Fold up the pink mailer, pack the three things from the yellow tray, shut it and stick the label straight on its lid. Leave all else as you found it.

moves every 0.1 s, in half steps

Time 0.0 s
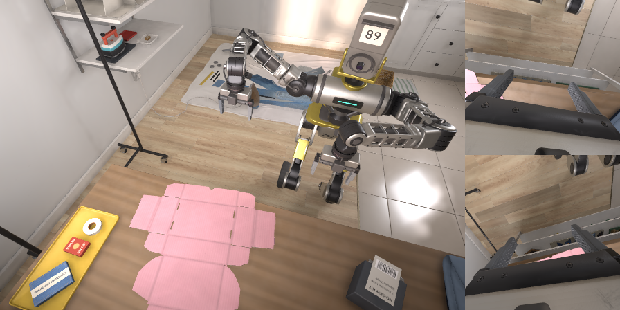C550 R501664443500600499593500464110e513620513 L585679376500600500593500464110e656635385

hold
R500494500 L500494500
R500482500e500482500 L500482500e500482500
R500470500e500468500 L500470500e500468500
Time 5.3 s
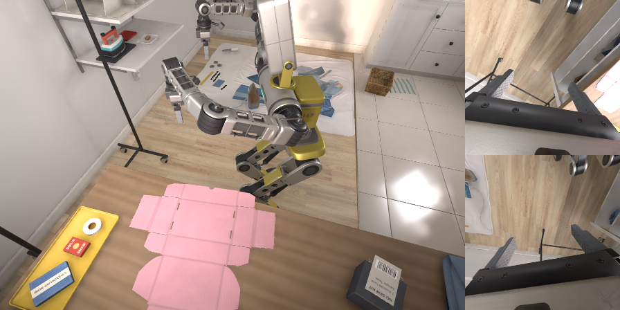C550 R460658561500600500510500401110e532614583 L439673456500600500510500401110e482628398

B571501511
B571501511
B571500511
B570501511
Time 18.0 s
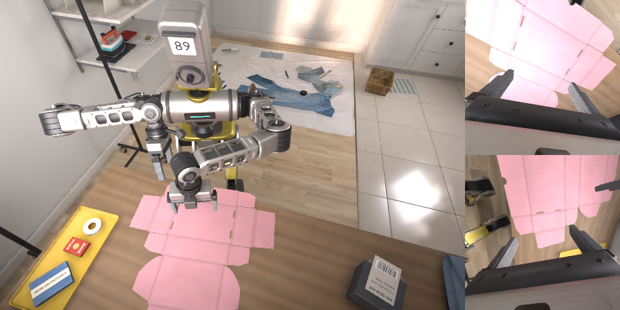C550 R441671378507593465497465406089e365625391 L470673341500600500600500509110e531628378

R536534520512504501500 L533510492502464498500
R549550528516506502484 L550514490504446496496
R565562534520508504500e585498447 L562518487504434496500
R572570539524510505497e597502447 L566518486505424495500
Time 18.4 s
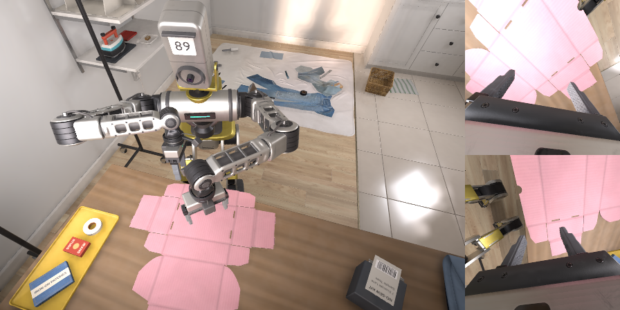C550 R453683385503597477493477403064e378625381 L481676338502600504587497549106e537629378

R570572538524510505500e596518451 L568520486507420495500
R565572532522508505500 L566518486507422495496
R551570514516506502500 L566518486505422495500
R535570496512506499500 L564518487505422495500
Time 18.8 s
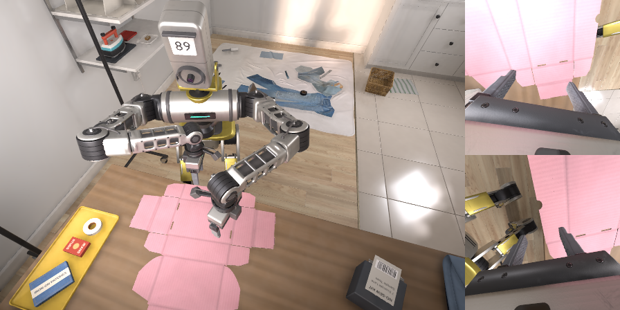C550 R465699390499600491488491401064e397631372 L495680336502600509544491589102e545631380

R518564480508506499500 L550520490505426495500
R507556473504504498500 L529520491505428493500
R501540476500504500500 L502518496505428489500e488498497
R498524484 L480518502506426487500e471494491
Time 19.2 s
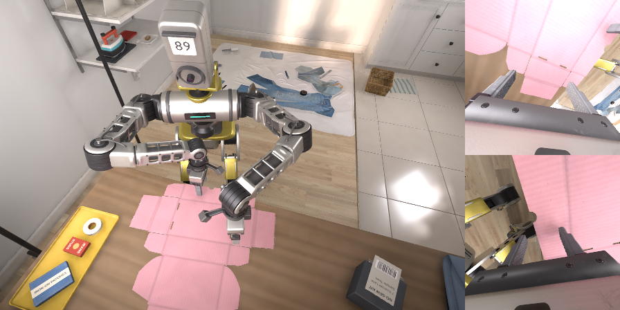C550 R467709385499600494484494401064e400639370 L500685334502599514490486598102e547632381

R499510492 L464518502504424486500e463496490
L457520503504422486500e459500487
L457520505506422485500
R500500500 L459520505506422485500
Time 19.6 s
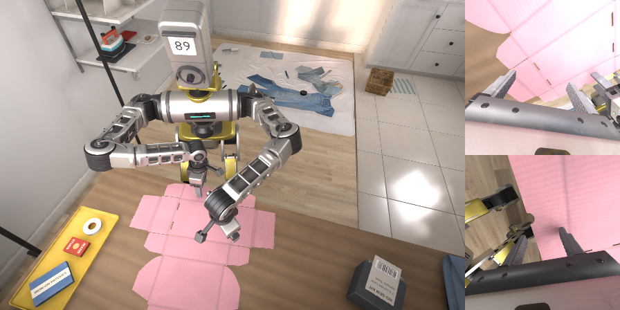C550 R467710384499600494484494401064e399640370 L491689335503598520436487575102e539631378

L457520505506424487500
L457522505504428486500
L459532505504438486500
L461544506506448487500
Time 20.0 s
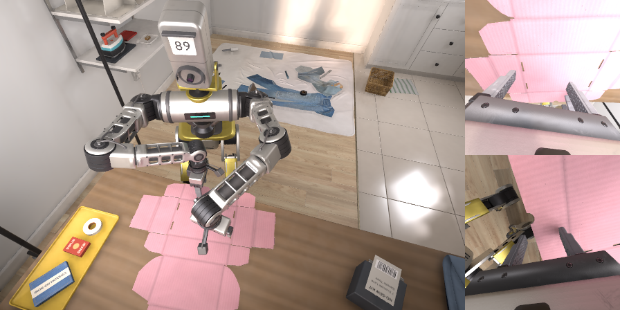C550 R467710384499600494484494401064e399640370 L482695336502597525406493534102e530634376

L465554506506462487500
L469558508505474489500
L477546505503484492500
L488530503502492496500
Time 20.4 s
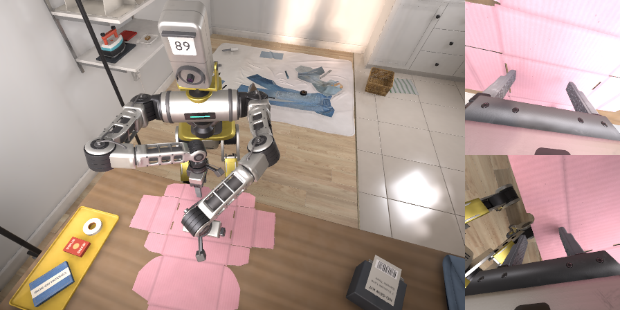C550 R467710384499600494484494401064e399640370 L476706337504596529401500517102e522640374

L494512501500496498500
L498504502
hold
hold
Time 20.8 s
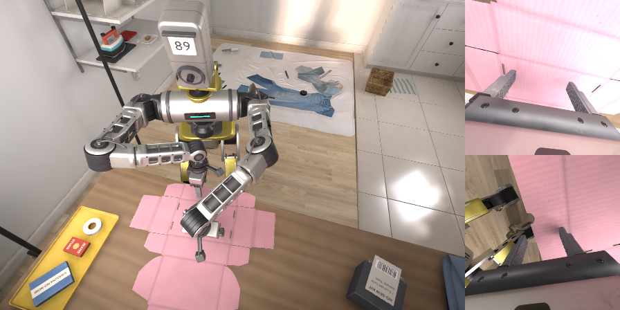C550 R467710384499600494484494401064e399640370 L475707338505596529401500515102e521641374

R500500498 L501512494
R498498496500500498500 L499524490500502500500
R498498496 L499526494
R498498496 L498520498
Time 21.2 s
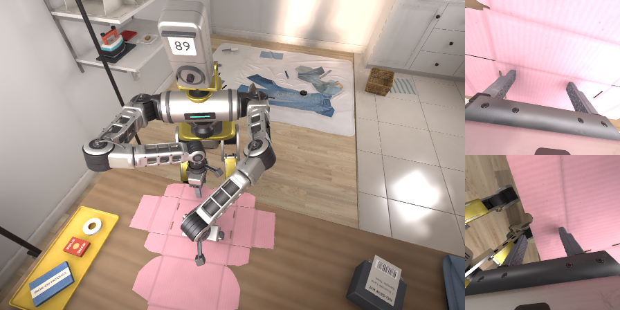C550 R467710383500600494484494401064e398640370 L475711336505596529401500516102e520644373

R498498496502500500500 L500518500
R498500496 L500520500
L500522500
hold
hold
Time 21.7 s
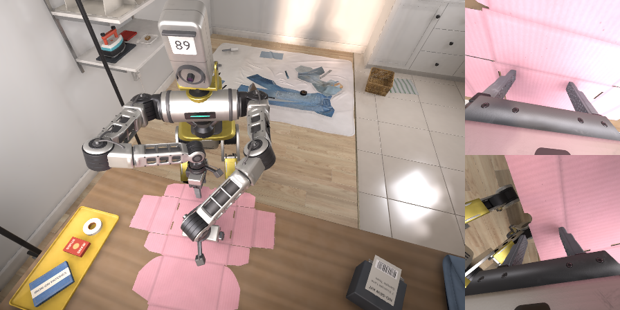C550 R467710383499600495484495401064e398640370 L475711336505596529401500516102e519645373

hold
hold
R500500496
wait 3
R497510492 L500528498
R496518485 L502532498
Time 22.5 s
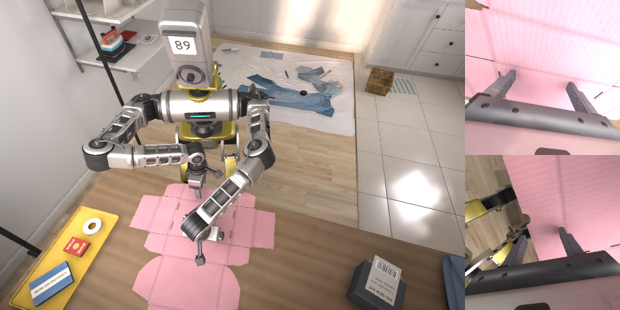C550 R466711382499600495484495401064e398640370 L475711336505596529401500516102e519645373

R496514479500500500500
R497504477
R498492482
R498482484
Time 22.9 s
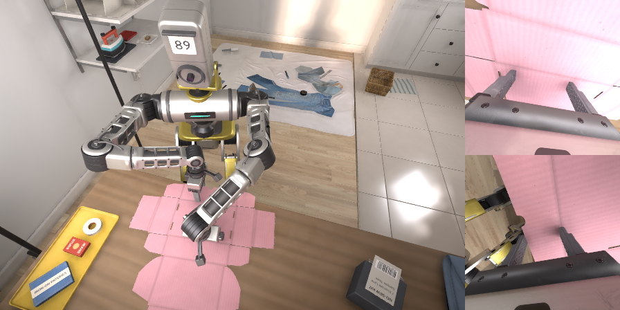C550 R466711380499600495485495401065e397641370 L475711336504596528401500516102e519645373

R500476484498500500500 L502534500
R500474484
R500476480
R499478478
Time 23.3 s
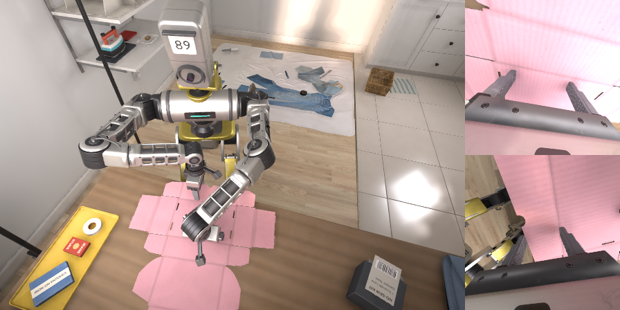C550 R466706379499600496485496401066e396639371 L475711336504596528401500516102e519645373

R499478476
R499478474
R500480470
R499486472
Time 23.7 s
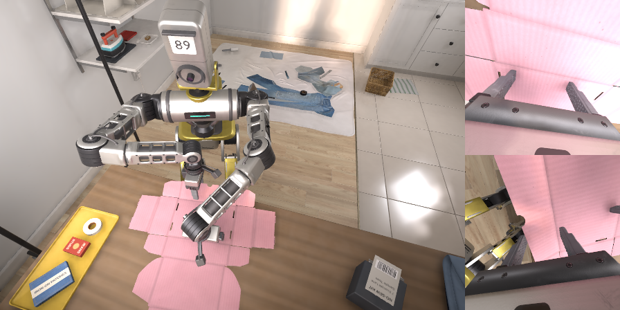C550 R465702377499600496485496401066e395637371 L475711336504596527401500515102e519645373

R501506490
R507526513
R507538525e519504496
R507538527e519508494
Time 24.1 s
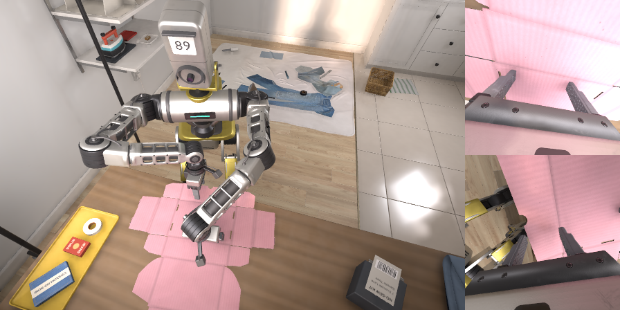C550 R466707380499600494485494401064e396638371 L475711336504596528401500515102e519645373

R504530521
R501520508498500500500
R499508490486500502500
R497496477473500505500
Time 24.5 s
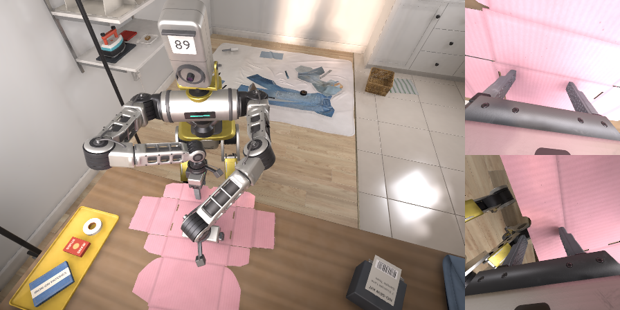C550 R466710381498599487485487402064e399639370 L475711336504596528401500515102e519645373

R497478477465500506500
R498464480463500506500
R498458480463500506500
R497456473465500506485
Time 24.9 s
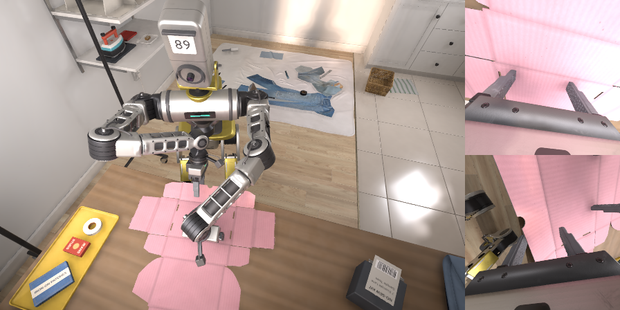C550 R466702378494592461486460409065e405630371 L475711336504596527401500515102e519645373

R496460467471502505500
R494466463477502503465
R501514506508498499500 L500504498500500500500
R504528521
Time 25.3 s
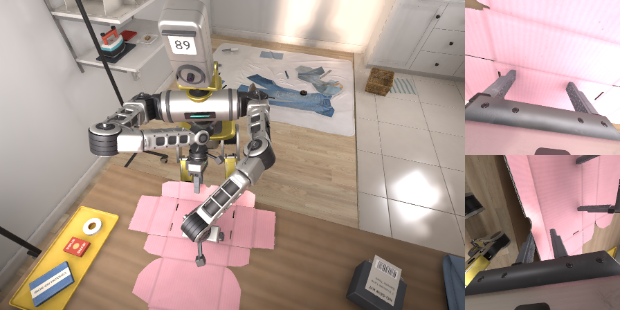C550 R466701377494590457487456411031e407627373 L475711335504596527401500515102e519644373

hold
hold
hold
R500500498500500500495 L500512502502500500497
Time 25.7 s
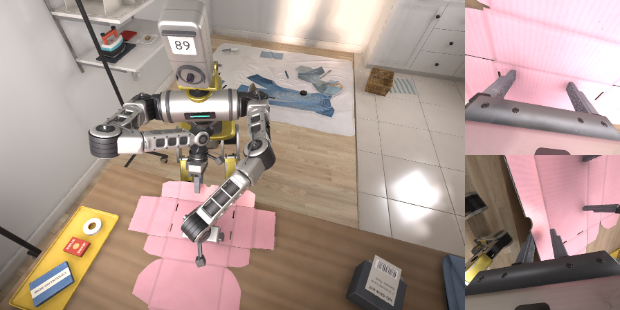C550 R466701377494590457487456411030e407628372 L475711335504596527401500515101e519644373

L500520502504500498500
R500502498 L500526502504500498500
R498502498500502500505 L500532502
R497492492492500501500 L500534502
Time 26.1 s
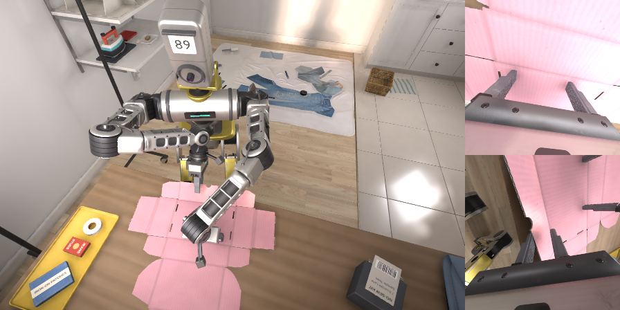C550 R466700377494590456487455411031e407628372 L475711335504596528401500515099e518645373

R494484483483500504500
R493484473486498502500
R494486467490498497500
R492492461495498495500
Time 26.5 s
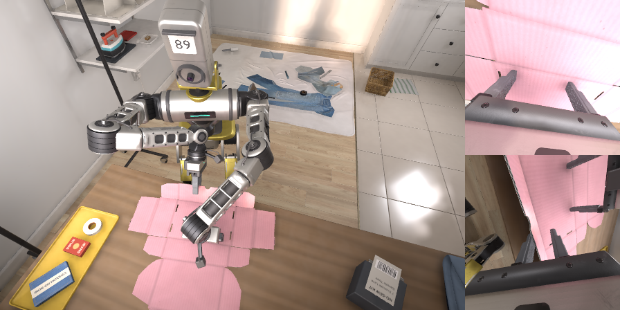C550 R465697372495585447488447416032e406625373 L475711335504596528401500515099e518645373

R493496455495496493494
R493504453491494491500
R493510453489494491500 L502532502502500498500
R493514457493494491500
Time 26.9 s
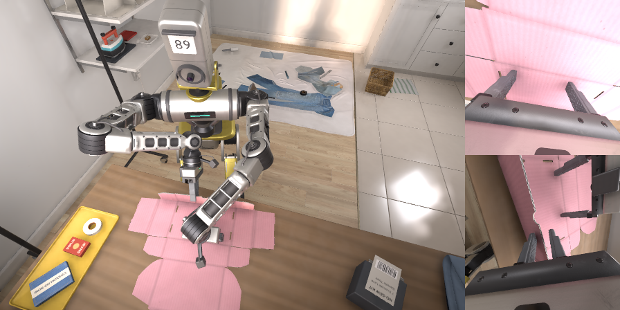C550 R463697364502582442488443419026e399627373 L475711335504596528401500514099e518645373

R493520459497494492500e468512502
R494524463499494492500
R496524469499492492500
R496518479499496494500
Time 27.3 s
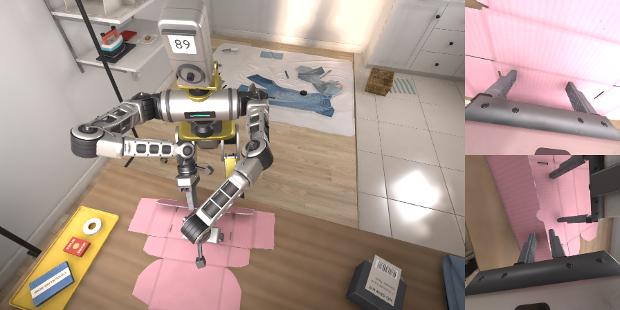C550 R462701358511581442489443419026e392630374 L475711335504596529401500514099e518645373

hold
R499506494500500500500
hold
hold
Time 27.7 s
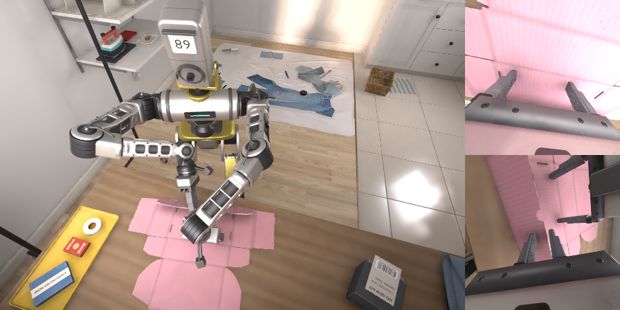C550 R462701358511580442488443419026e391630374 L475711335504596529401500514099e518645373

R500502498503502506500
R500496504505504513500
R500486514507508523500
R501476524513512528503
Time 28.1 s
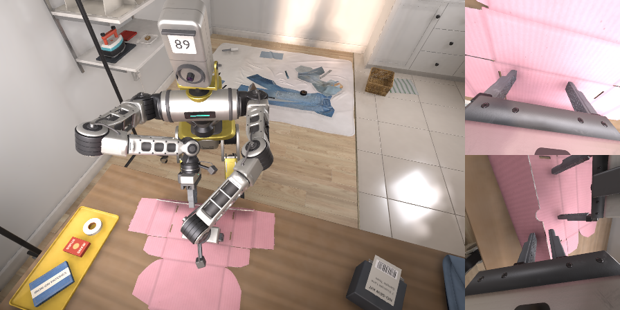C550 R462698360498583445491445417026e396627374 L475711335504596529401500514099e518645373

R501466528516512516500
R495464528518510498500
R484466520521512478500
R473468509522518464508
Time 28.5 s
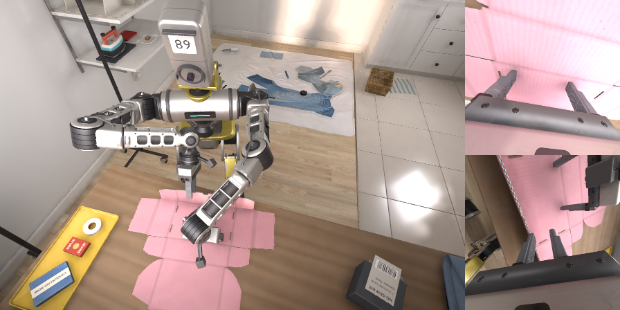C550 R460690366500590457481458411037e394624375 L475711335504596529401500514099e518645373

R453474490523530460500
R435482472522542464507
R418488458526552471500
R409490449527560477506e413526552
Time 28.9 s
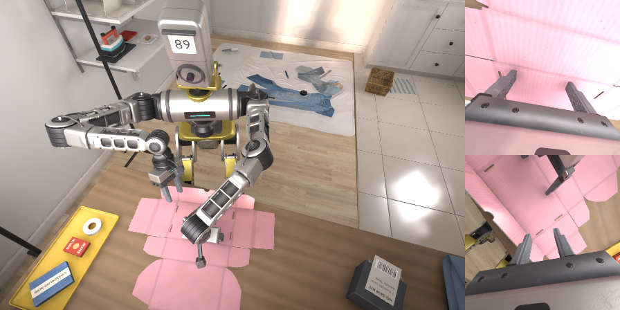C550 R445686360511595472444483419050e370631384 L475711335504596529401500514099e518645373

R414498440526562481500e434522545
R426504431524560483504e463520528
R445516417521554488500
R467526405519552496503
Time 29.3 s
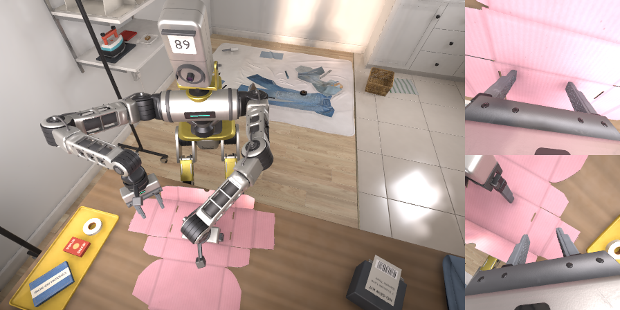C550 R431687344513598483414503450057e361635390 L475711335504596529401500514099e518645373

R482534397516550500500
R488538392516548500503
R493540390516548502500
R494540393516546502503
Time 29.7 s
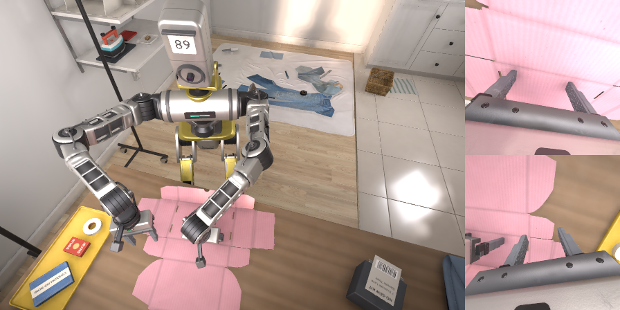C550 R428695321508599493401507485063e373639380 L475711335504596529401500514099e518645373

R495540403512540501500
R496542411510534503500
R501546424508528503500
R505552436506520501500
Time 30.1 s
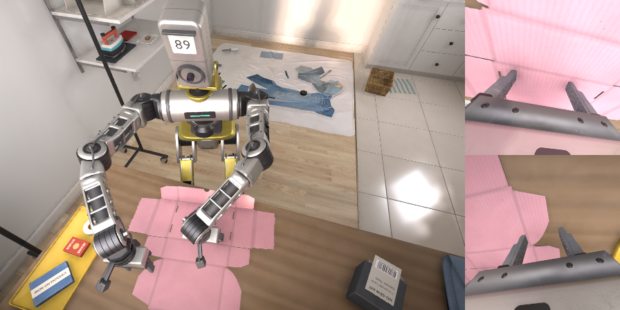C550 R427703304506600499401506511063e391645371 L475711335504596529401500514099e518645373

R507548455502510500500
R509538473500504502500
R508522487
hold
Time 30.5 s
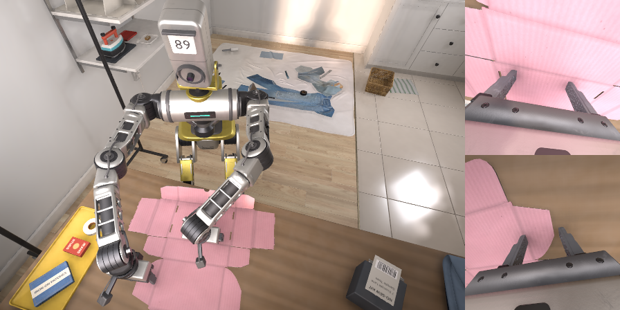C550 R428709300506600499401506514063e403651368 L475711335504596529401500514099e518645373

R500506496500498500500
hold
R502504498
hold
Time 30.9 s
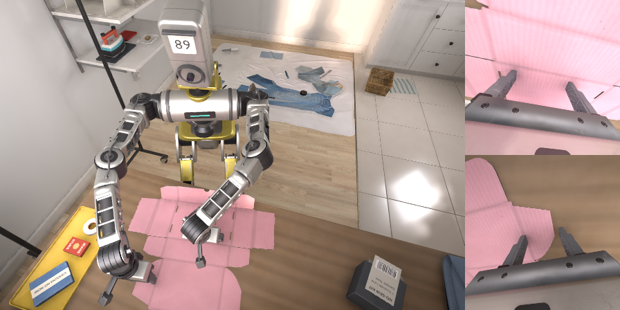C550 R428710300506600499401506513063e403651368 L475711335504596529401500514099e518645373

hold
R503510494
R509522493
R515522492
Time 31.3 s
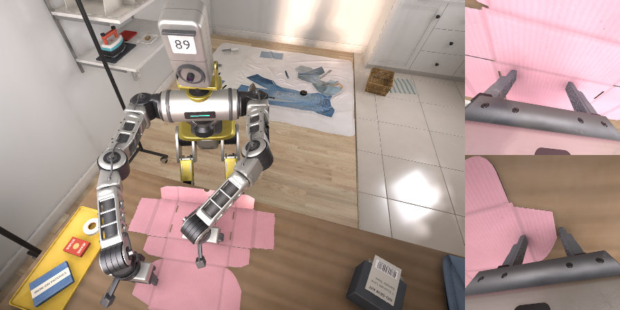C550 R429711299506600499401506514063e405652368 L475711335504596529401500514099e518645373

R519512492
R521504494
R517492496 L500532502
R517480496
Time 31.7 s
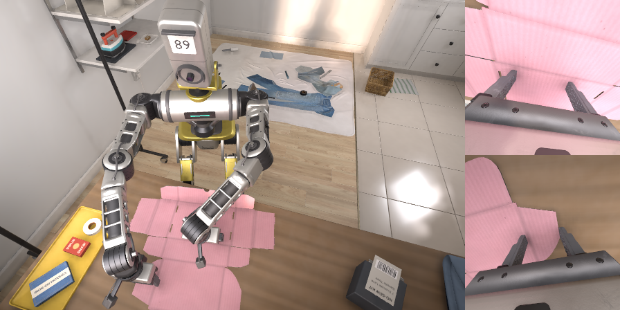C550 R430710298504600499401504514064e408652368 L475711335504596529401500514099e518645373

R519474496
R523478497
R525480497
R527482497
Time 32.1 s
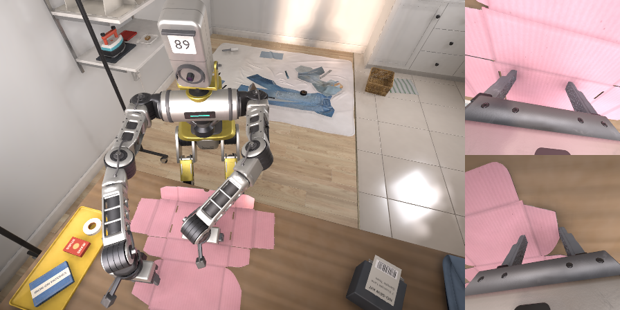C550 R432704298504600499401504514065e411650368 L475711335504596529401500514099e518646373

R529484495
R516498498500498496500
R496520500
R482534500495500493500
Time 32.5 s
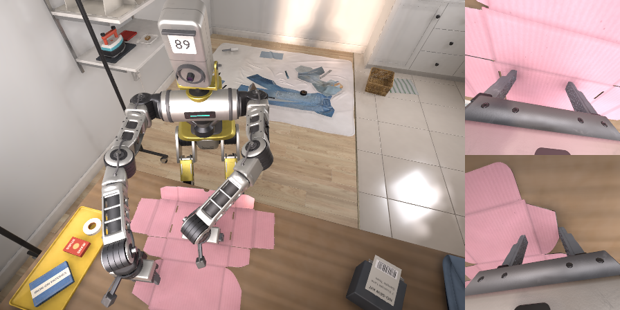C550 R432705298505600499401505513064e411649368 L475711335504596529401500514099e518646373

R482534500485502488500
R482526500478502483500
R486518500474504483500
R494512499472504481493e412496528
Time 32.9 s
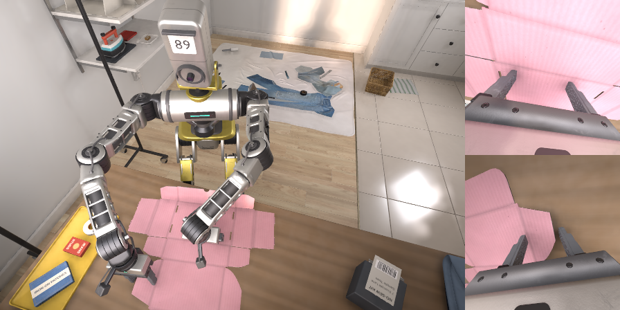C550 R429709299515597481402518513063e389649371 L475711335504596529401500514099e518645373

R509500495475504475500
R517490492479506469488
R513488491484506468500
R513488491486502464485
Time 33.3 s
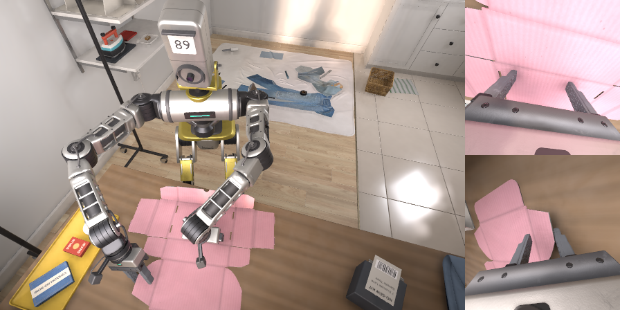C550 R430707298534587466409540512032e375650377 L475711335504596529401500514099e518646373

R509494493491500461500
R503496494492500461485
R502496496494500461500
R502498496496500463493
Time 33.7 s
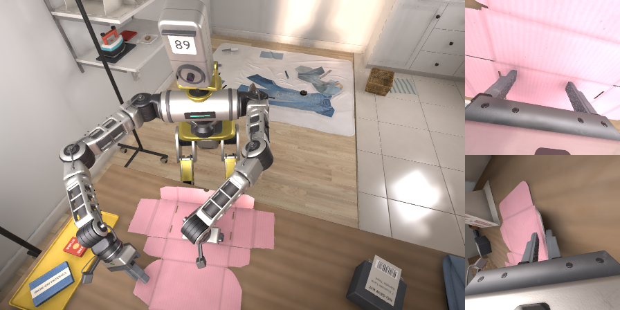C550 R431705297558572461425565510008e367658382 L475711335504596529401500514099e518646373

R500502502495500471500
R497502508494500481500
R497504506497500490500
hold
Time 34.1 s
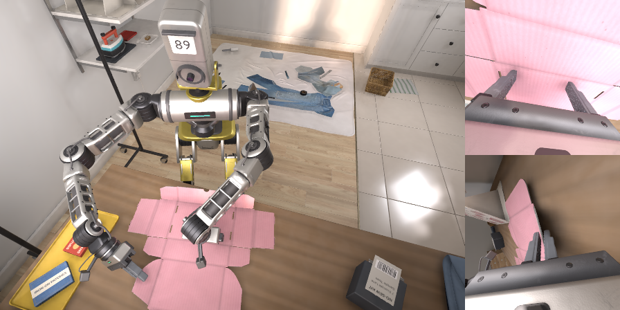C550 R431705299566563459434575508009e363663386 L475711335504596529401500514099e518646373

R500504498500500500500
R500502498500500500491
hold
hold
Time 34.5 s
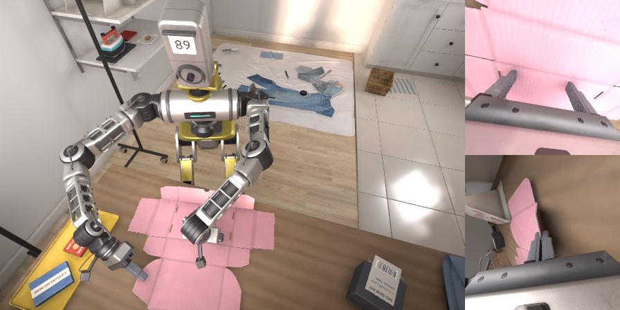C550 R431704299567562459434575507002e363663386 L475711335504596529401500514099e518646373

hold
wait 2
L504518504500504502500
L505502505495510505500
L511474509491524511500
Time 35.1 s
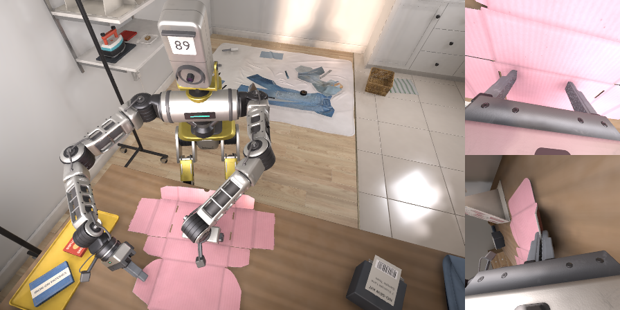C550 R431705299567563460434575507002e363663386 L475711335504596527401499517098e520644373

L514442516486538516500
L517430526486554520500
R500502500500500502500 L522438537488568521500
L525448543488576519500
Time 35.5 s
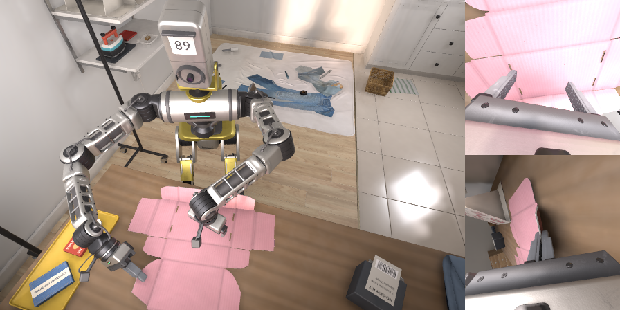C550 R430705298566563459434575508002e363663386 L479698341499599516416490554099e536634377

L524454549490580519500
L524462553490582519500
L524470555490582517500e565490528
L523488561490580515500e561500527
